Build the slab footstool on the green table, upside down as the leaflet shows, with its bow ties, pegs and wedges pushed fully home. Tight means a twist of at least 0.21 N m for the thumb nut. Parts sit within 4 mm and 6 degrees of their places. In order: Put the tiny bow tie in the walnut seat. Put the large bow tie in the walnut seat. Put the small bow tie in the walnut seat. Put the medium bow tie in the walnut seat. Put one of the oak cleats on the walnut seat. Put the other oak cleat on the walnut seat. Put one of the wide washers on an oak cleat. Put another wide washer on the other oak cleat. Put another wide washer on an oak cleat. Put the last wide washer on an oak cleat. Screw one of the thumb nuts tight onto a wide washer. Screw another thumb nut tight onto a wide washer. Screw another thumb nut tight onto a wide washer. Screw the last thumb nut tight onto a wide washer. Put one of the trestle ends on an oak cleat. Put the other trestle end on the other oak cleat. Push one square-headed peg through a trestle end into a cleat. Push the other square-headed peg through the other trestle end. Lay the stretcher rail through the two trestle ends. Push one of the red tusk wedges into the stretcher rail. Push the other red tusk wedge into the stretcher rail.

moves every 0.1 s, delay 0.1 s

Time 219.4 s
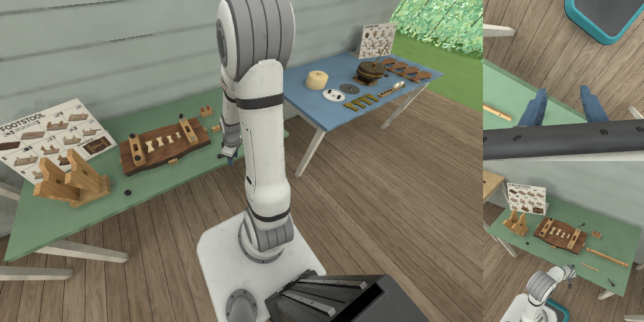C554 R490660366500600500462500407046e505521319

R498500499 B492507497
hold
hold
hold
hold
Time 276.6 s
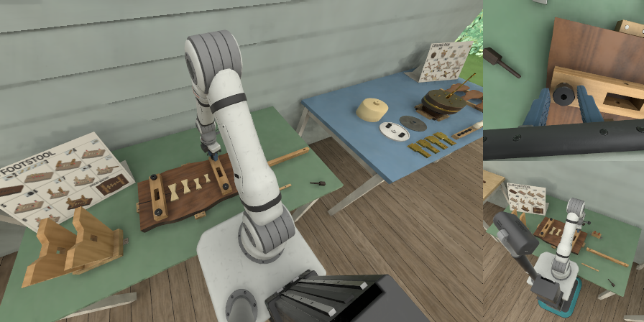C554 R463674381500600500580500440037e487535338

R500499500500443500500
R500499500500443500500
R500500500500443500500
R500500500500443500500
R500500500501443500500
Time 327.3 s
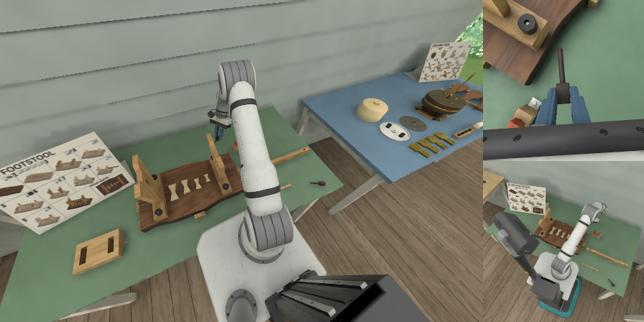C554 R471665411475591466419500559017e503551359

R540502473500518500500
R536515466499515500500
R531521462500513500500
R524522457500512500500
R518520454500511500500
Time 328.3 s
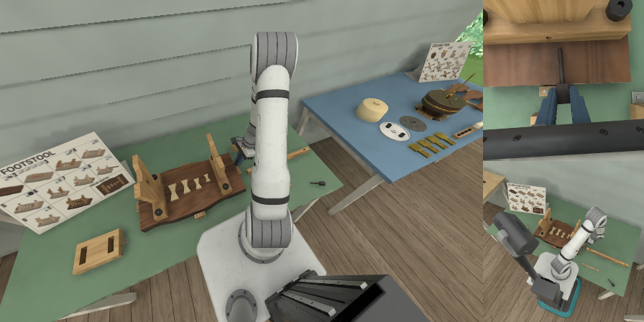C554 R496678372462591482458500591017e519538348

hold
hold
hold
R498501500499500500500
R495501499
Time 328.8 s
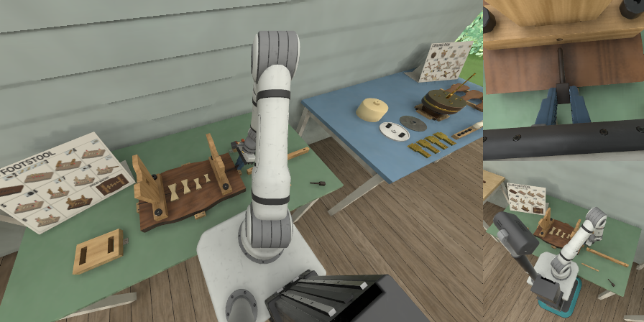C554 R496679369461591483460500592017e519538348

R493501498
R491500496
R490500495
R490500495
R489499495
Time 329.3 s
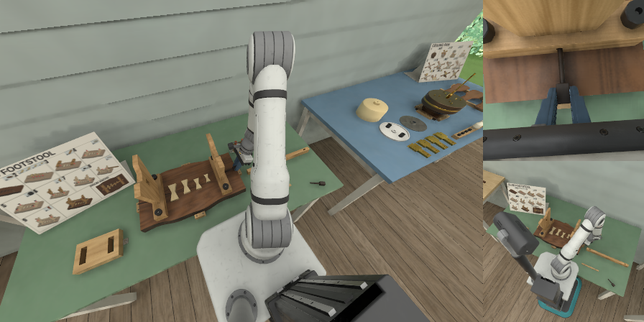C554 R491680368461591483460500592017e515538348

R489499496
R489500495
R488500495
R488500495
R489500495
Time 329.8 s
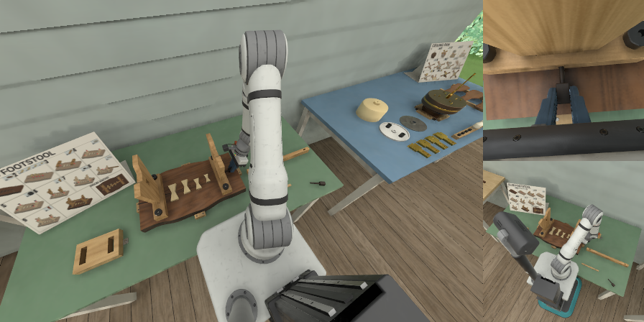C554 R485680365461591483460500592017e511537347

R489500495
R489500495
R493500497
hold
hold
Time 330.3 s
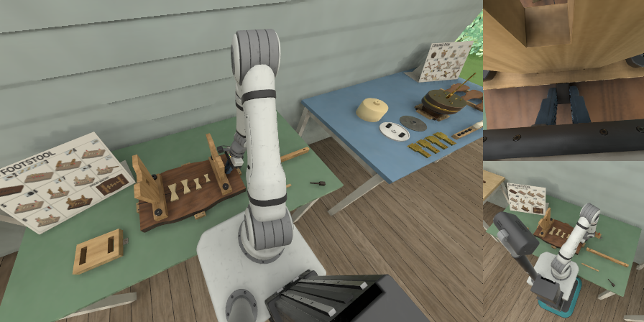C554 R481680363462591483460500592017e508537346

R498500499
R500500500499500501518
hold
hold
hold
hold
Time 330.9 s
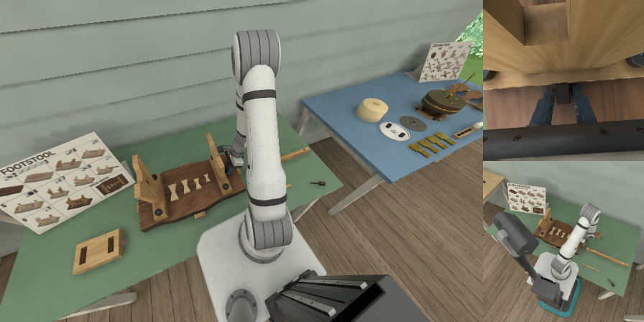C554 R481680363462591482460501592035e508537347

hold
R501498500
R505490502
R513481503
R528481501501502500500
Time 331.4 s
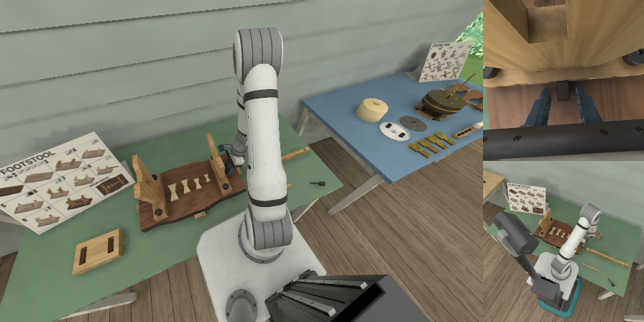C554 R484676364461591482460501592035e511534344

R543486498500504500500
R552491496500505500500
R556495495500506500503
R557498493500506500500
R557500493500506499500
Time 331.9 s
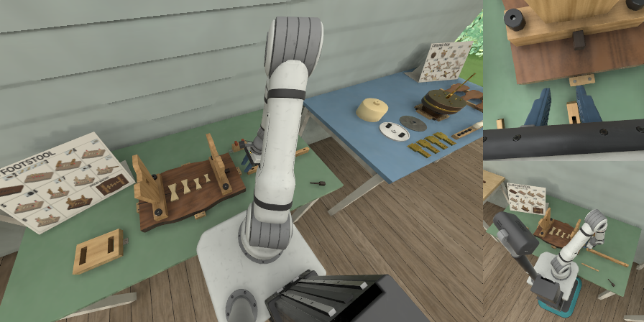C554 R510671362459590487469500595038e529530338

R557502494500506499500
R557502494500506499500
R558503494499506499500
R558504493499506499500
R558505494500506499500
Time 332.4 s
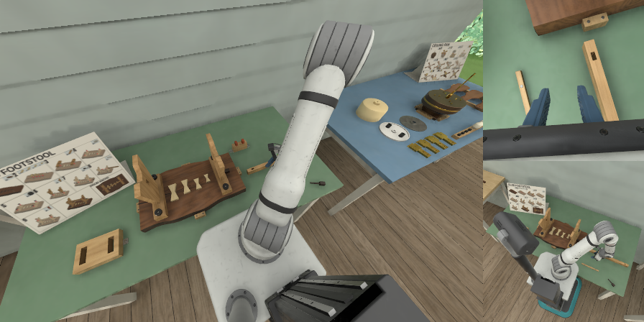C554 R541672359458590491481500598038e549532334

R557504494500506499500
R557505494500506499500
R557506494500506500500
R557507494500506500500
R557507494500506499500
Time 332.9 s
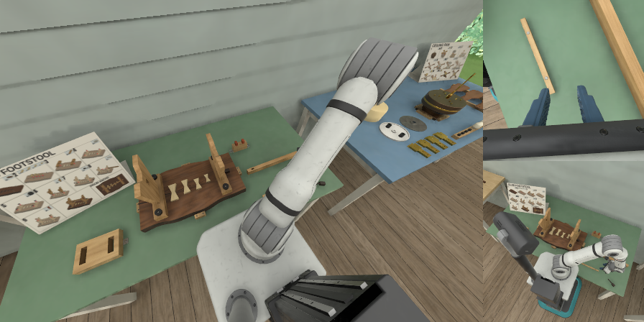C554 R571675356457590497492500600038e567538328

R557508493499506499500
R556510494499506499500
R555511494500506499500
R551510495500506499500
R541508496500505500500
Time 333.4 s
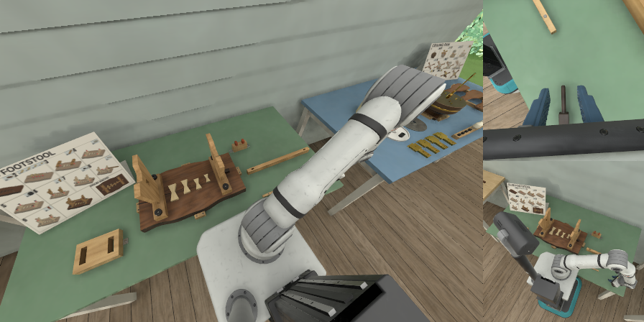C554 R600680353457590501503500600038e583548323

R530507497500503500500
R516504498
hold
hold
hold
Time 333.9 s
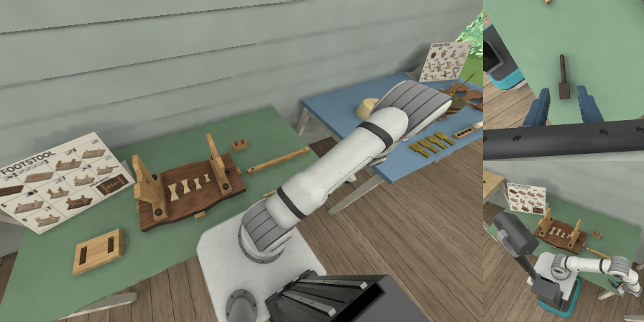C554 R608682352457590502506500600038e588552322

R500509501
R499517501500501499500
R499521501
R499520500
R499514500501500500500
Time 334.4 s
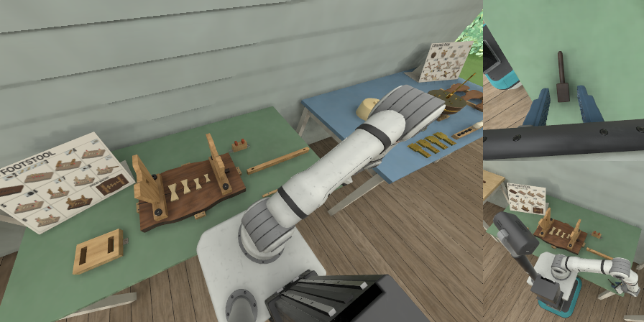C554 R608690352458591503507500600038e591557324

R499508500
hold
hold
R501500500500500500462
hold
R500500500
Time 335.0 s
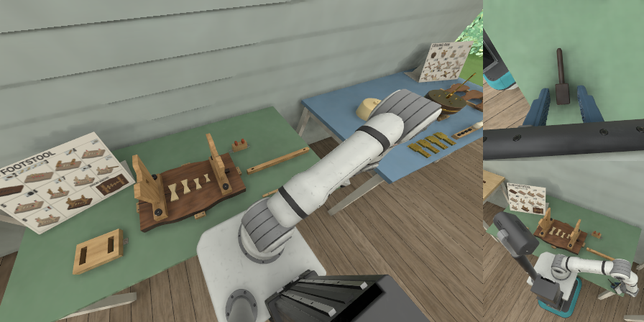C554 R608692352458591503507499600038e592558325

hold
hold
hold
hold
hold
R496489501500501500500
